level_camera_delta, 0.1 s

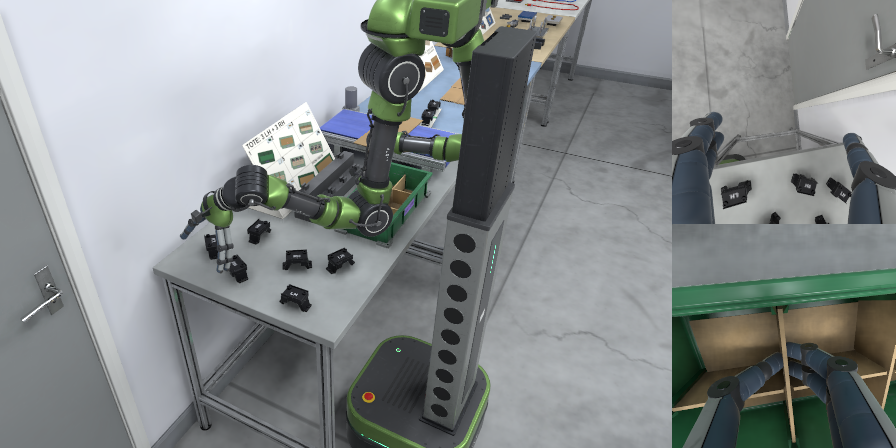R 113 1111 1680, 5 99 11, 49 -12 86, 0, tips 0 -7 144, 12 8 146, -12 8 146. L -339 863 1105, -38 91 -18, -75 -19 63, 126, tips 0 75 145, 12 -74 147, -12 -74 147. Base. Camera 2032, -1 58 81, 100 1 0

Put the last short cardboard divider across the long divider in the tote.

R500500500500500500500t500502499i500498499m500498499 L500500500 B500500500
